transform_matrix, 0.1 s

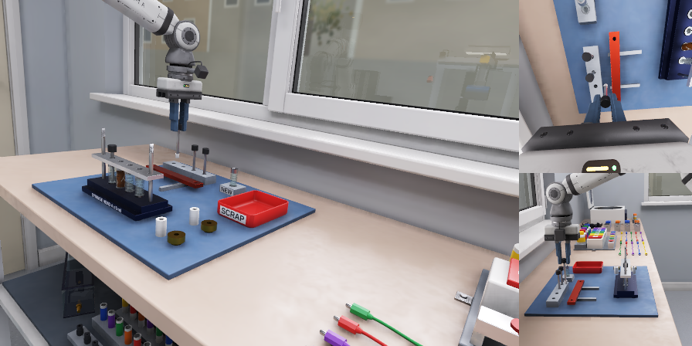R 659 -139 149, 0 0 -100, -100 2 0, 17. Base. Camera 68 -847 284, 78 57 -26, 61 -79 10
matrix: -0.016 -1.000 0.000 0.659 -1.000 0.016 -0.001 -0.139 0.001 0.000 -1.000 0.149; gripper: 0.017
base: 0.000 0.000 0.000

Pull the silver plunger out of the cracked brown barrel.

matrix: -0.016 -1.000 0.006 0.689 -1.000 0.016 0.000 -0.129 0.000 -0.006 -1.000 0.141; gripper: 0.011
